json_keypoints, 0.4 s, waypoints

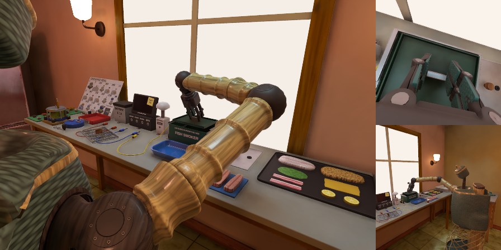R 927 -284 1017, 46 -25 -85, -47 -88 0, 41. Camera -241 -377 1335, 95 11 -31, 13 -99 3
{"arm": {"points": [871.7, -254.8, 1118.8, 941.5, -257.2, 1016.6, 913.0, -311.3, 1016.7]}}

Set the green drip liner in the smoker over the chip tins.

{"arm": {"points": [877.6, -255.0, 1071.5, 947.3, -258.8, 969.9, 921.5, -309.0, 969.8]}}
